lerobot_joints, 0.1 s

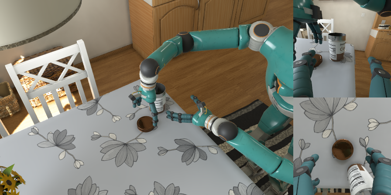R joints 96 62 -46 76 -105 96 -61, 649 -288 83, 13 0 -99, 7 -100 1, 120, tips 0 -69 146, 12 68 147, -12 68 147. L joints 75 22 -47 95 -111 28 -112, 503 -229 93, 18 -97 -17, -98 -19 0, 126, tips 0 75 145, 12 -74 147, -12 -74 147. Torso joints 336. Camera 1017 412 959, -34 -63 -70, -86 51 -5
{"right_j1.pos": 95.7, "right_j2.pos": 61.5, "right_j3.pos": -45.8, "right_j4.pos": 76.0, "right_j5.pos": -105.0, "right_j6.pos": 96.4, "right_j7.pos": -61.4, "right_grip.pos": 95, "right_thumb_x.pos": 0.0, "right_thumb_y.pos": -68.7, "right_thumb_z.pos": 145.8, "right_index_x.pos": 11.5, "right_index_y.pos": 68.4, "right_index_z.pos": 147.1, "right_middle_x.pos": -11.5, "right_middle_y.pos": 68.4, "right_middle_z.pos": 147.1, "left_j1.pos": 74.9, "left_j2.pos": 21.7, "left_j3.pos": -46.7, "left_j4.pos": 94.6, "left_j5.pos": -111.1, "left_j6.pos": 28.1, "left_j7.pos": -112.0, "left_grip.pos": 100, "left_thumb_x.pos": 0.0, "left_thumb_y.pos": 75.1, "left_thumb_z.pos": 145.4, "left_index_x.pos": 11.5, "left_index_y.pos": -74.1, "left_index_z.pos": 146.5, "left_middle_x.pos": -11.5, "left_middle_y.pos": -74.1, "left_middle_z.pos": 146.5, "t1.pos": 335.7}

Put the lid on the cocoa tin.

{"right_j1.pos": 93.7, "right_j2.pos": 61.2, "right_j3.pos": -46.3, "right_j4.pos": 75.8, "right_j5.pos": -105.8, "right_j6.pos": 94.1, "right_j7.pos": -61.7, "right_grip.pos": 79, "right_thumb_x.pos": 0.0, "right_thumb_y.pos": -59.6, "right_thumb_z.pos": 145.5, "right_index_x.pos": 11.5, "right_index_y.pos": 57.4, "right_index_z.pos": 147.1, "right_middle_x.pos": -11.5, "right_middle_y.pos": 57.4, "right_middle_z.pos": 147.1, "left_j1.pos": 74.9, "left_j2.pos": 21.7, "left_j3.pos": -46.6, "left_j4.pos": 94.6, "left_j5.pos": -111.1, "left_j6.pos": 28.1, "left_j7.pos": -112.0, "left_grip.pos": 100, "left_thumb_x.pos": 0.0, "left_thumb_y.pos": 75.2, "left_thumb_z.pos": 145.4, "left_index_x.pos": 11.5, "left_index_y.pos": -74.1, "left_index_z.pos": 146.5, "left_middle_x.pos": -11.5, "left_middle_y.pos": -74.1, "left_middle_z.pos": 146.5, "t1.pos": 335.7}
